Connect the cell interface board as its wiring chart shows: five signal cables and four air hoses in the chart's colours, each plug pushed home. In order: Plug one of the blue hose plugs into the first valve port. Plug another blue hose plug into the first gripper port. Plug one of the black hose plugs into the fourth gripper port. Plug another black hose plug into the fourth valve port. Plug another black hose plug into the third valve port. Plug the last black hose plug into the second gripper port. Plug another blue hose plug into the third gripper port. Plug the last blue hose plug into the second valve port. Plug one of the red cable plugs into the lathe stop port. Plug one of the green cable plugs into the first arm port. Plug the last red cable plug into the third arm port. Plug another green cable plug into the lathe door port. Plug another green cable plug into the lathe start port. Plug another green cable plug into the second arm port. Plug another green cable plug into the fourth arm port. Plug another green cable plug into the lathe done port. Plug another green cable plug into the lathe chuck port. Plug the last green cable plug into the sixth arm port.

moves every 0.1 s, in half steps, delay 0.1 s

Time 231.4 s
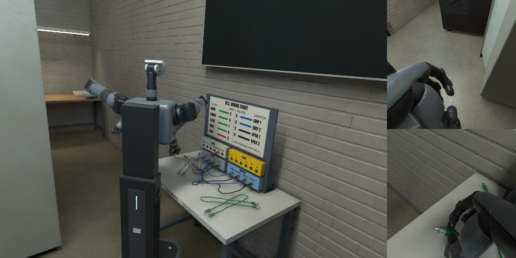C516 R470694706473595515557503582000t516534608i525555610m506545563r486543556e520577671 L359649702461587532523475594008t517471607i525436608m506457574r487460567e336558660

R454520429499456502500
R457522434500458500500
R469528447500468500500
R482534469500482500500
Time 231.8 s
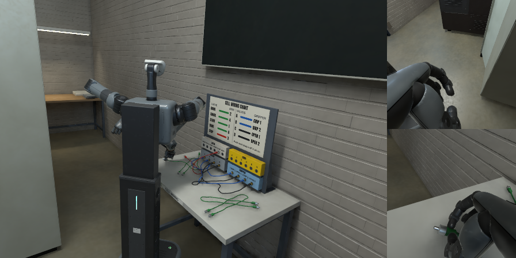C516 R460699691469595505529504596000t516534608i525555610m506545563r486543556e516579672 L359649702462587532523475594008t517471607i525436608m506457574r487460567e336558660

R494534489t506518490i499482486
R499528497t505514493i499486489m500500499
R500518500t504509496i499489493r500501499
hold
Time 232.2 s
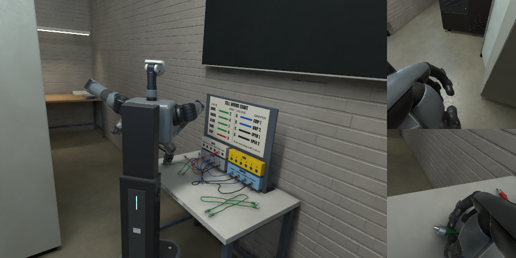C516 R459705688469595504524504597000t516534608i525555610m506545563r486543556e514586672 L359649702462587532523475594008t517471607i525436608m506457574r487460567e336558660

Rt504512495i499488492m500500501r500500501
Rt504514493i499486490r500499501
Rt505516493i499485489
Rt502508497i499492495
Rt500500501i500499500m500500499r500501499
